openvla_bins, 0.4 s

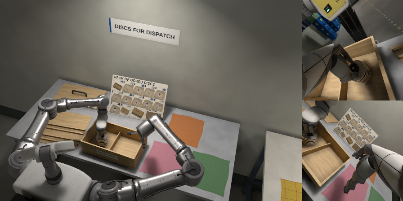R -49 226 1676, -2 73 68, 3 -68 73, 104, tips 9 -10 133, 25 112 135, 6 113 135, -11 113 131. L -333 225 1857, -2 74 67, -1 -67 74, 18, tips 15 -26 134, 16 -73 135, 7 -48 68, -11 -47 60. Base. Camera 1539, 2 -73 -68

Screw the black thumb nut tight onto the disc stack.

128 128 128 128 128 128 255 128 128 128 128 128 128 128 128 128 128 128 128 128 128 128 128 138 137 6 128 128 128 128 128 128 128 128 128 128 128 128 128 128 128
